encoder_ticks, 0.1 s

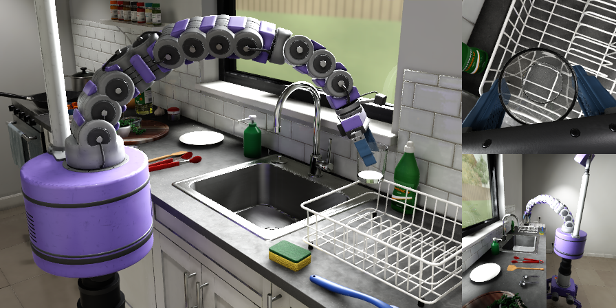R joints 4 19 19 11 -32 16 -156, 664 -409 1152, 31 -36 -88, -76 -65 0, 82. Torso joints 227. Base. Camera -285 -1357 1613, 45 83 -33, 87 -49 -2
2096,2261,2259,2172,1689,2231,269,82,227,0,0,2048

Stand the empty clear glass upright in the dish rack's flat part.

2205,2300,2185,2129,1869,2255,148,73,226,0,0,2048
